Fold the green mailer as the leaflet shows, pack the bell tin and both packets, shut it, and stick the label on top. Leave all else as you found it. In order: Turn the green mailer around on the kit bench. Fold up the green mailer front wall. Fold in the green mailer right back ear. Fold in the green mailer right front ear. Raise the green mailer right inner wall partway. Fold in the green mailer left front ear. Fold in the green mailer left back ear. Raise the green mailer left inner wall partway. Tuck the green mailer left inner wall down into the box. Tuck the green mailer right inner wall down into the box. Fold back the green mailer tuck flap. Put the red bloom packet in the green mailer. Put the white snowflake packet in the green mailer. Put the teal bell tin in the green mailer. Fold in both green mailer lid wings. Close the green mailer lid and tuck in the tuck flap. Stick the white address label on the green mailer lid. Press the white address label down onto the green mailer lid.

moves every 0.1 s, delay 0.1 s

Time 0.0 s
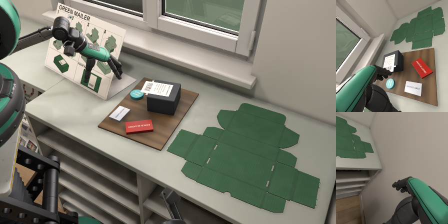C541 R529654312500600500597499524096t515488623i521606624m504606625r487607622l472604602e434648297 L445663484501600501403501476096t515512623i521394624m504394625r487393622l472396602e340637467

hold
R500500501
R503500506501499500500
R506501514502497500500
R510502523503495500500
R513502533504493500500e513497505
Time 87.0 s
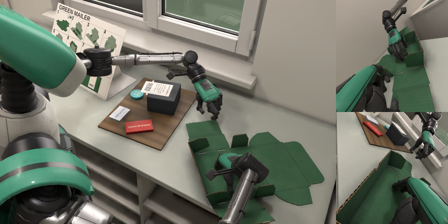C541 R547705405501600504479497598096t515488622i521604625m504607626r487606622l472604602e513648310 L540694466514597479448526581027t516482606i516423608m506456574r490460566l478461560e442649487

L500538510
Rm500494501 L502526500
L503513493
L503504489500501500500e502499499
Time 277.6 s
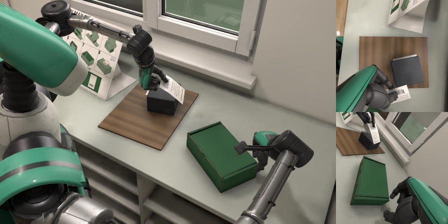C541 R564668394500600509502491600016t515525624i515569625m506543574r490540566l478539560e513627301 L501664478573561531565424497000t515460624i517449625m507455563r490457556l478459551e414616502

L536502449500488499500e565494471
L536502450500489500500t503490496e560493465
L536501450500489500500e556496459
L536501450500489499500e551498454
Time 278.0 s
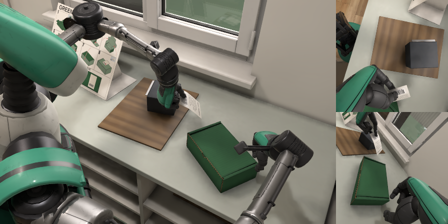C541 R564668394500600509502491600016t515525624i515569625m506543574r490540566l478539560e513627301 L518665454565561545564424510000t515460624i517449625m507455563r490457556l478459551e448613486

L536501450499489499500
L536502450499489499500
L537502451500489499500
L536502451500489499500
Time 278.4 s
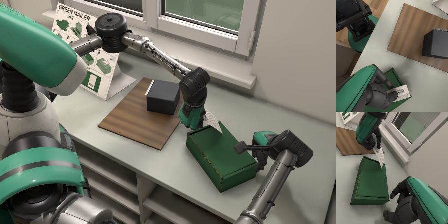C541 R564668393500600509502491600016t515525624i515569625m506543574r490540566l478539560e513627301 L533666433556561556561424521000t515460623i517449625m507455563r490457556l478459551e466615462

L534501454500490499500
L522500471500494499500
L508499490
L501499501
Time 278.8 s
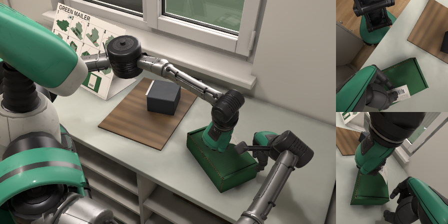C541 R564668393500600509502491600016t515525624i515569625m506543574r490540566l478539560e513627301 L545666418548561563558424529000t515460623i517449625m507455563r490457556l478459551e473617442

hold
hold
hold
hold
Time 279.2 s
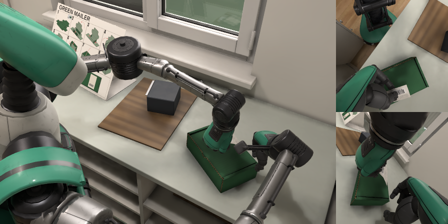C541 R564668394500600509502491600016t515525624i515569625m506543574r490540566l478539560e513627301 L545666418549560562558423529000t515460623i517449625m507455563r490457556l478459551e473617443

hold
L500500500
hold
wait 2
R497502511499496499500 L500501503494495497500e498497510
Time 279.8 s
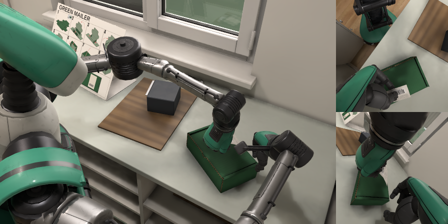C541 R564668393500600509502491600016t515525624i515569625m506543574r490540566l478539560e513627301 L545666418550560562558423528000t515460623i517449625m507455563r490457556l478459551e473617442

R495504522498493499500 L499503505488492495500
R494505529497493500500 L499507506491494496500
R494506529497493500500e508498527 L499512503
R494506527498493500500e507498527 L500513500
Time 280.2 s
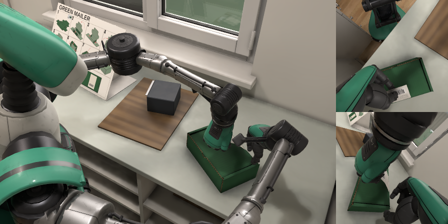C541 R562670404499600505491495599016t515525624i515569625m506543574r490540566l478539560e517627311 L545670420548565559551424541000t515460623i517449625m507455563r490457556l478459551e472618448

R495505525498493499500e506499527 L499513498
R494505526498493499500 L495513497500500499500
R494505527498493499500 L492513497500500498500e500511507
R494506527498493500500 L491514497501499497500e499515508
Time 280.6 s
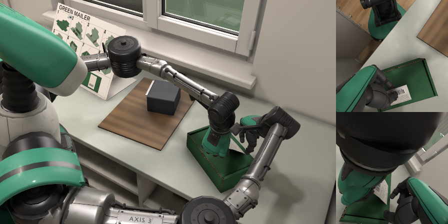C541 R560672413500600503482497598016t515525624i515569625m506543574r490540566l478539560e518627320 L543675419549564559550424541000t515460623i517449625m507455563r490457556l478459551e472620449

R494507526498493500500 L491514496502499497500
R496511521498494499500 L493514496503500496500
R497516515499496499500 L494513497502500496500
R497521510499497500500 L496510497
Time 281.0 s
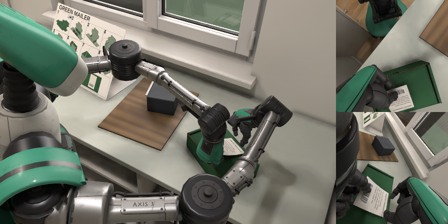C541 R558676423500600499473501596016t515525624i515569625m506543574r490540566l478539560e519629332 L540681417552559562546420539000t515460623i517449625m507455563r490457556l478459551e471625452

R498522508500498500500 L498507499
R499520505
R500516501
R500512500e500502501
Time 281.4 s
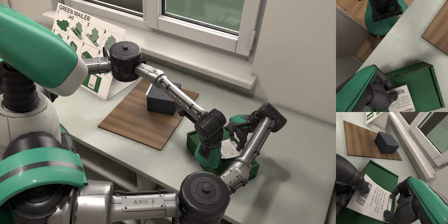C541 R557685426500600499471501596016t515525624i515569625m506543574r490540566l478539560e519633337 L540683417552559562545420539000t515460623i517449625m507455563r490457556l478459551e471626452

R500509499
Ri500500501 L500499500501500500500
R500504499t500504499
Rt501508499i501495500m500500498r500500498l501500498 L500500499
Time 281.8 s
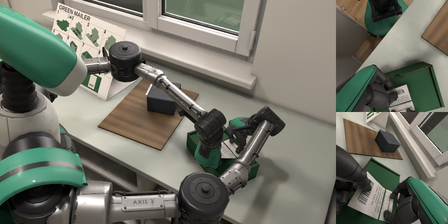C541 R557687426500600500471500596016t515524624i515569625m506543574r490540566l478539560e518634337 L540683417552558562545419538000t515460623i517449625m507455563r490457556l478459551e471626452

R500505499t500499500i500501500m500501500r500500501l501500500
Rm500500501r500500501 Lt502492498i501506498
Ri499503501r500500501l500500501 L500499500t501497499i500502499
Ri499503501 L500498500t500501500i500499500
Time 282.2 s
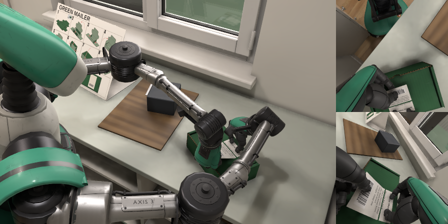C541 R557687426500600500471500596015t515526624i515568625m507543574r490540566l479539560e518634337 L540683417552558562545419538000t515460624i517449625m507455563r490457556l478459551e471626452

Rt500498501 L500497500t500501500i500499500
Ri499503501 L501497500t500502500i500498500
L501496500t500503500i500498500
Ri499504501 L500495499t500506500i499492500m500500502r500501501l500501501
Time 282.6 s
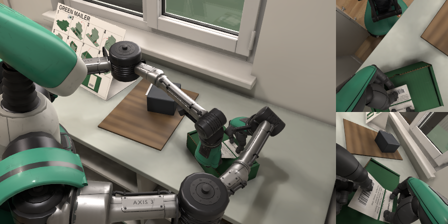C541 R557687426500600500471500596016t515524624i515568625m507543574r490540566l479539560e518634337 L540682417552558562545419538000t515461624i517447625m507455563r490457556l478459551e471626452

L499495499t500508500i498489499m500499504r500501502
Li498489499m500501505r500502506l500501504
Ri499505501 L498497497t500504501i499492499m500502507r500501504l501501504
L496498496r500503505l501501506
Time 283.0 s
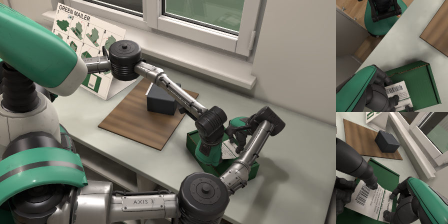C541 R557687426500600500471500596016t515524625i515568625m507543574r490540566l479539560e518634337 L540681418552558563545419538010t515469624i515434625m507455567r490459559l478460553e471625452

Rt500500499 L494498495m500499503r500502503
Rt500501499 L492499495i500501499m500500502r500501503l500501504
L488500493i500502500m500500502r500500502l500500502
L486501492i500503500m499501503
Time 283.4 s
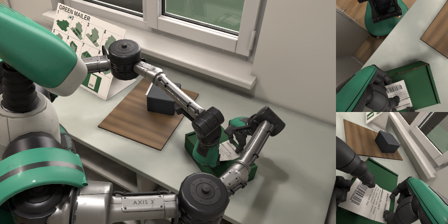C541 R557687426500600500470500596016t515524624i515569626m507543574r490540566l479539560e518634337 L538680416552558562544419538012t515470625i515431625m507456572r490461564l478461559e471625453

L484500491i500504500r500499501
Ri499504500 L485500493t500501500r500499501
Ri499504500 L491501496r500499501
hold
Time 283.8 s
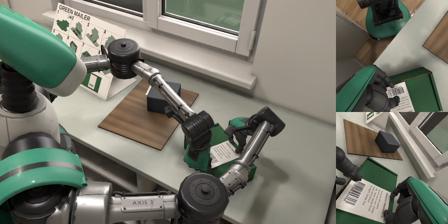C541 R557687426500600500471500596016t515525624i515570625m507543575r490540566l479539560e518634337 L531680412552558562545419538010t515471625i515434625m506457574r490460565l478461559e470625455

Lr500500501
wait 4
L501501501
hold
hold
Ri499503501
